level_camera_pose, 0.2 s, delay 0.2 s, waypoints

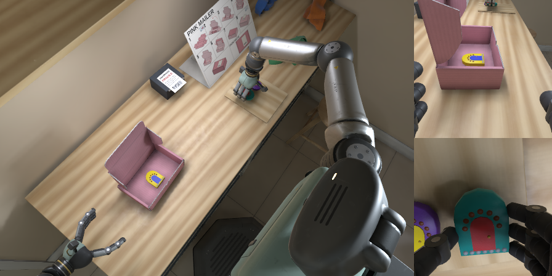R 238 1132 740, 0 100 1, -69 0 -72, 49, tips 0 -34 145, 23 32 146, 0 33 146, -23 33 146. L -288 1026 114, 57 34 75, 79 1 -61, 120, tips 0 70 145, 23 -68 147, 0 -68 147, -23 -68 147. Base. Camera 1999, 5 91 40, 100 -5 0
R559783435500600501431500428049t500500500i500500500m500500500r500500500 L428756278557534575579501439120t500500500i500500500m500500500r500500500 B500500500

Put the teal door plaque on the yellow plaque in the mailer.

R559773435500600501432500427034t500519495i500490498m500489498r500489498 B500500501
